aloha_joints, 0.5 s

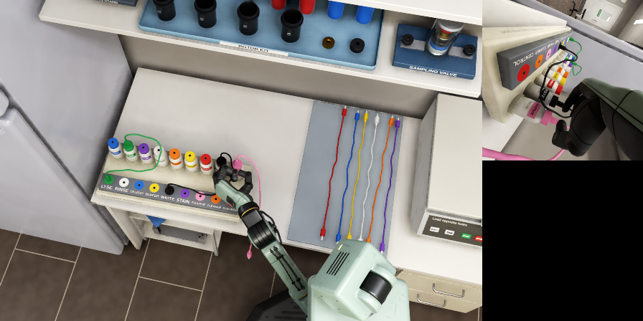R joints -45 -6 133 -20 -48 -63, 518 296 909, 96 -13 -24, 15 99 4, 10, tips 22 36 128, 24 77 131, 8 53 89, -13 48 80. Torso joints 497. Base. Camera -177 210 2530, 41 4 -91, 6 -100 -2
[-0.783, -0.113, 2.327, -0.352, -0.845, -1.107, 0.09, 0.022, 0.036, 0.128, 0.024, 0.077, 0.131, 0.008, 0.053, 0.089, -0.013, 0.048, 0.080, 0.497, 0.000, 0.000, 0.000]

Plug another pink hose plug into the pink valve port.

[-0.921, -0.164, 2.400, -0.511, -0.910, -0.990, 0.29, 0.019, 0.018, 0.136, 0.020, 0.094, 0.138, 0.008, 0.053, 0.090, -0.013, 0.049, 0.079, 0.497, 0.000, 0.000, 0.000]
